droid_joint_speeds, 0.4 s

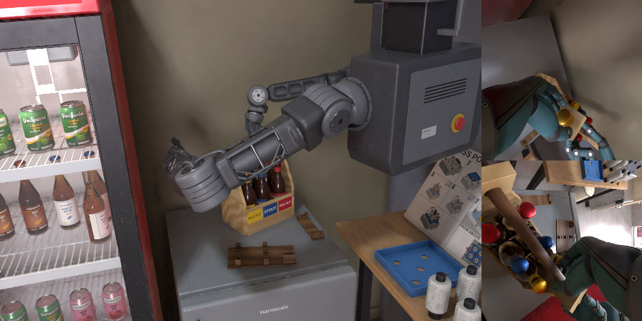R joints 83 -7 -93 58 106 -70 -140, 518 208 268, 40 51 -76, -87 -7 -50, 12, tips 16 30 124, 24 57 125, 7 57 124, -10 43 56. L joints 14 68 -29 95 124 -51 71, 516 289 269, 9 -100 0, -45 -4 89, 40, tips 15 -19 124, 24 -74 125, 6 -74 125, -10 -40 66. Torso joints 533. Base. Camera -693 882 843, 81 -44 -39, -50 -86 -6

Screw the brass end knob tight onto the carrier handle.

[0.00, 0.00, 0.00, 0.00, 0.00, 0.00, 0.00, 1.00, 0.000, 0.000, 0.000, 0.000, 0.000, 0.000, 0.000, 0.000, 0.000, 0.000, 0.000, 0.000, 0.92, -0.48, -0.51, -0.84, -0.04, -1.55, 1.61, 0.63, 0.000, -0.008, 0.000, 0.000, 0.007, 0.001, 0.000, 0.007, 0.000, 0.000, 0.000, 0.000, 0.000, 0.000, 0.000, 0.000]
